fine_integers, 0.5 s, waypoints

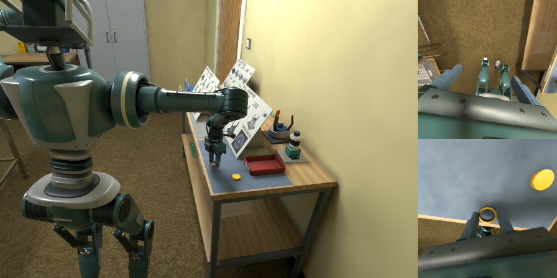R 255 -483 31, 0 0 -100, -79 -61 0, 39. L 383 166 420, 0 0 -100, 0 -100 0, 110. Base. Camera -669 -508 684, 87 5 -50, 8 -100 3
25460,-48268,3110,28220,-13805,29,3879,38263,16606,41979,-31411,-18,-6,11000,0,0,0

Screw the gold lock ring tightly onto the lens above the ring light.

25395,-51128,15180,28080,-14197,6,0,38218,16650,41993,-31416,-18,-15,11000,4,-4,0
